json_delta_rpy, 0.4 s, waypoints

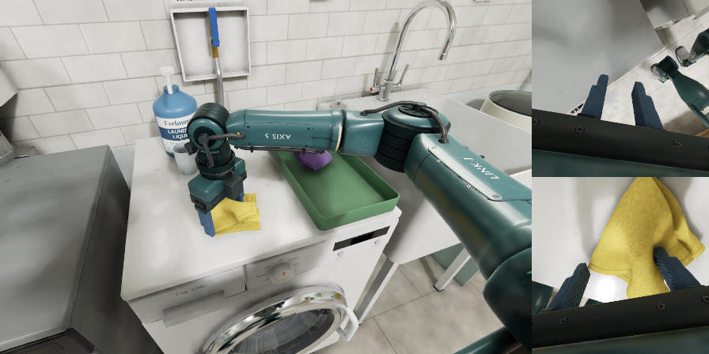R 482 -73 877, 0 -1 -100, 61 -79 1, 85. L 395 324 994, 11 -13 -99, -75 -66 0, 32. Base. Head -20 39. Camera 109 -29 1277, 73 -27 -63, -34 -94 0

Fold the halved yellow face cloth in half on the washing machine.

{"right": {"position": {"x": 0.9, "y": -2.3, "z": -1.6}, "rotation": {"roll": 2.3, "pitch": 1.8, "yaw": 0.0}, "grip": 0.65}, "left": {"position": {"x": 0.8, "y": 0.1, "z": -0.1}}, "base": {"forward": 0.0, "left": 0.2, "turn_left": 0.0}}
